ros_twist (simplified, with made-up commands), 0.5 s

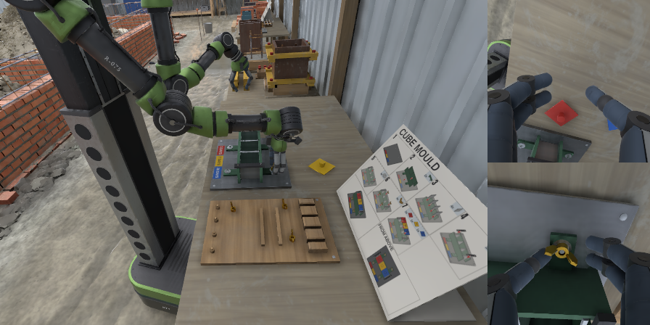R 512 59 895, -9 -5 -99, 45 -89 0, 40, tips 0 -29 146, 12 28 146, -12 28 146. L 254 529 1012, 0 0 -100, 87 50 0, 39, tips 0 29 145, 12 -27 147, -12 -28 147. Base. Camera 638 -702 1500, -25 76 -60, 96 27 -6

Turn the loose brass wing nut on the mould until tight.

right_twist: {linear: {x: 0.038, y: -0.028, z: 0.001}, angular: {x: 0.00, y: 0.00, z: 0.00}}
right_gripper: {position: 0.034}
right_thumb: {thumb_x: 0.000, thumb_y: 0.003, thumb_z: -0.001}
right_index: {index_x: 0.000, index_y: 0.000, index_z: 0.000}
right_middle: {middle_x: 0.000, middle_y: 0.000, middle_z: 0.000}
left_twist: {linear: {x: 0.000, y: 0.000, z: 0.000}, angular: {x: 0.00, y: 0.00, z: 0.00}}
left_gripper: {position: 0.039}
left_thumb: {thumb_x: 0.000, thumb_y: 0.000, thumb_z: 0.000}
left_index: {index_x: 0.000, index_y: 0.000, index_z: 0.000}
left_middle: {middle_x: 0.000, middle_y: 0.000, middle_z: 0.000}
cmd_vel: {linear: {x: 0.000, y: 0.000}, angular: {z: 0.000}}
